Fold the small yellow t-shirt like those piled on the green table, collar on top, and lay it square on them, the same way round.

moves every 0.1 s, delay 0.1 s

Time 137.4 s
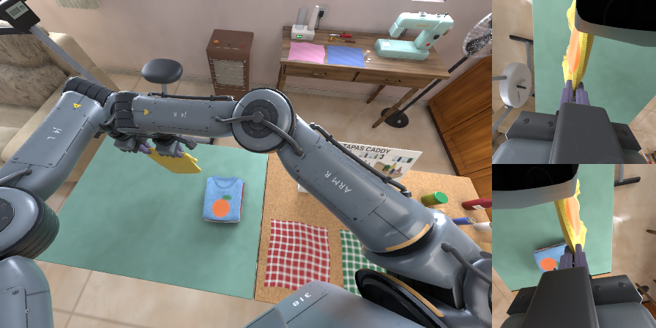C565 R436643325493599510513491599008e509558293 L406643329501600508488508401008e419560251

hold
hold
hold
hold
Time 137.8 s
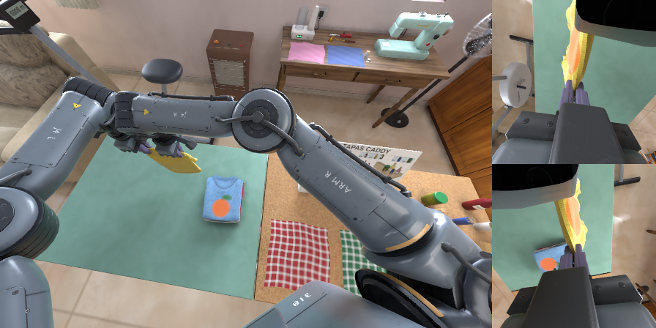C565 R436643325493599510513491599008e509558293 L405643329501600508488509401008e419560251

hold
hold
hold
hold
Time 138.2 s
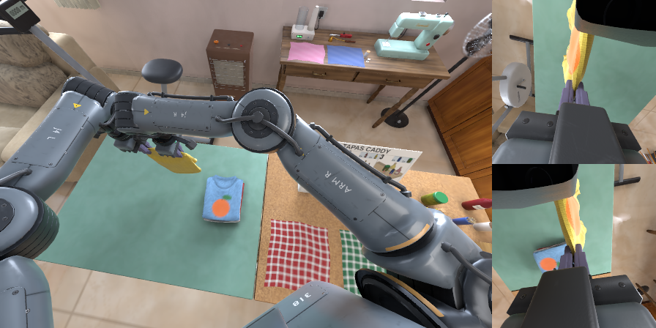C565 R436643325493599510513491599008e509558293 L405643329501600508488509401008e419560251

hold
hold
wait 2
R508500501 L508500501
R517499502 L516500502
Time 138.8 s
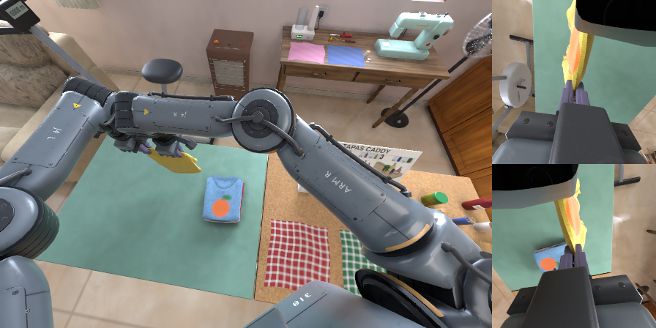C565 R437643325493599510513491599008e509558293 L406643329501600508488508401008e419560251

R522499503 L521500502
R521500503500499500500 L522500502
R522500503 L522499502500499500500
R524499503 L524499502
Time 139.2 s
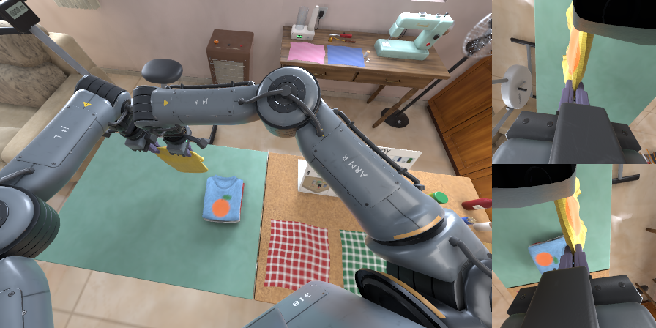C565 R446643326493599510512490599008e519555301 L415643330501600509488509401008e420559251

R525499503500499499500 L525500502
R526500502 L525500501501499499500
R526500502e525493512 L525500501
R526500503 L526500502
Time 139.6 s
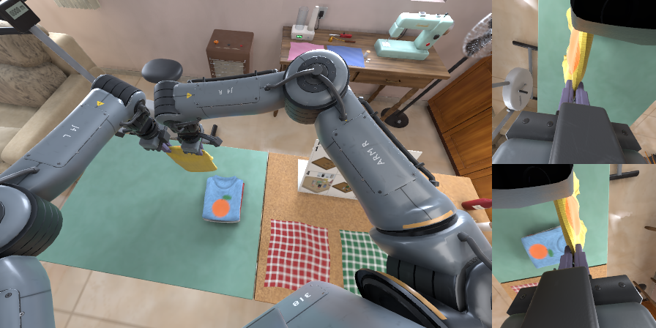C565 R457643328493599511511490599008e530553307 L426642330501600510490510401008e421558252

R527500503500499499500 L527500502
R527500502 L526500501500499500500
R526500501 L525500500
R526500502500499499500 L526500500
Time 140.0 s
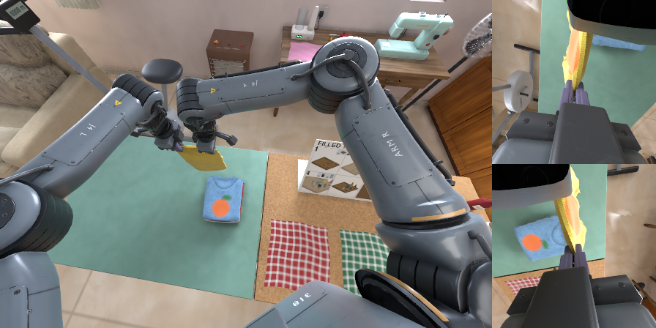C565 R469643329494599511510490599008e542551312 L438643331501600510491510401008e424558253

R525499502 L525499501501499500500
R523499501 L523499501
R521500501501499499500e519495503 L521500500
R520500501e518495502 L520500500500499500500
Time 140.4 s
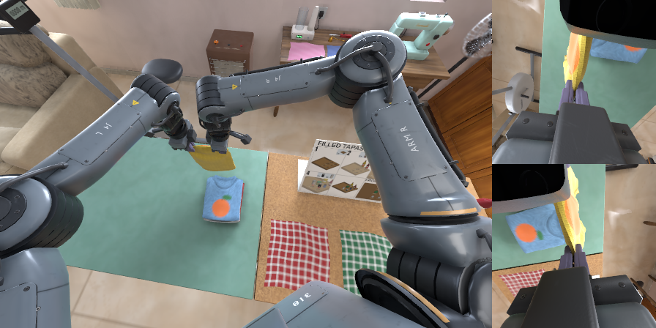C565 R480642329494599511509489599008e552550315 L449642331501599511492511401008e427559255

R518500501e517497502 L518500500
R517501500500499499500 L516500500501499500500
R513500500 L513500500
R510500500 L510500499500499500500
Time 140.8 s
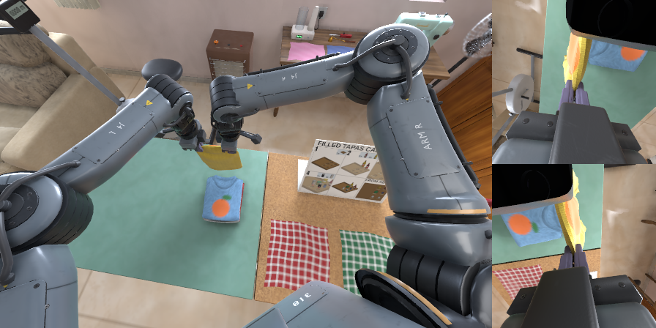C565 R488643329495599512507488599008e559549316 L457642331501599512493512401008e430559256

R508499500500499499500 L507499500
R505500500 L504500500501499500500
R502503500501499500500 L502503499
R501507499 L500507498501500500500
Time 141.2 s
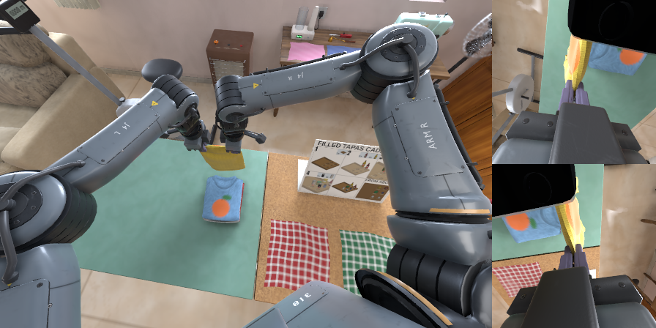C565 R491643329496599512506488599008e562548316 L459643331501599512495512401008e432559256

R501512497501500500500 L500512497501500499500
R500517496 L500517496501500499500e493506498
R499520495501500500500 L499520495501500500500
R499520495502500500500 L499519495502500500500
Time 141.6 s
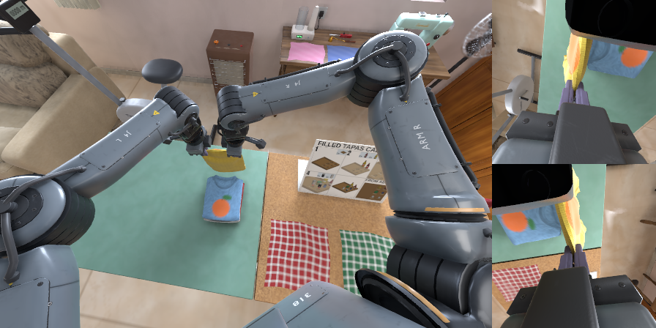C565 R491649328496599514506487599008e562551317 L460649330501599514494514401008e429561256

R500518494 L499518495
R500516494502500500500 L499516494501500500500
R500514492502500500500 L500514492502500500500
R499512489502500500500 L499513489503500500500
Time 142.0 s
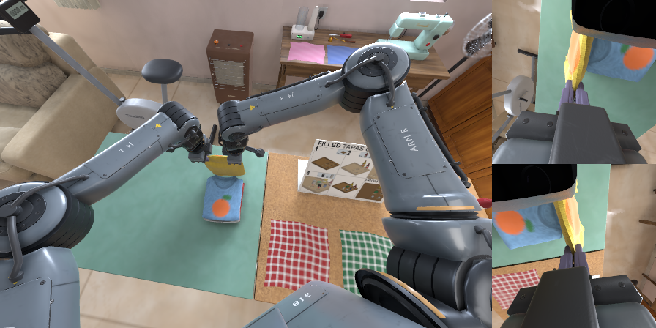C565 R491657325496599517506484598008e560556317 L459657327501599516495516401008e426566255

R499511488503500500500e492501499 L499511488503499500500
R499511487503500500500e491502499 L499510487503500500500
R500510486503500500500 L499510487503500500500
R499510486503500500500 L499510486503500500500
